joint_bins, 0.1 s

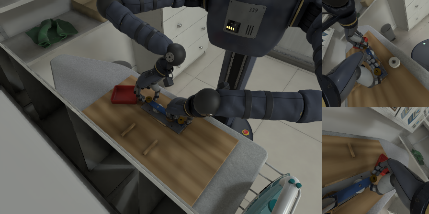R joints 93 42 -108 125 61 -106 145, 444 -217 934, 0 1 -100, 48 -88 -1, 33, tips 15 23 124, 23 71 126, 7 71 125, -10 40 66, -22 39 59. L joints 81 20 -90 88 108 -59 -47, 473 -55 936, 0 1 -100, 29 96 1, 33, tips 15 -23 124, 23 -70 125, 6 -71 125, -10 -40 66, -22 -39 60. Torso joints 703. Base. Camera 859 129 1536, -52 -36 -78, -52 85 -5

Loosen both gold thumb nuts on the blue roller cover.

133 122 122 122 141 129 145 87 128 128 128 128 128 128 128 128 128 128 128 128 128 128 128 127 124 130 120 134 118 109 88 128 128 128 128 128 128 128 128 128 128 128 128 128 128 128 129 128 128 128
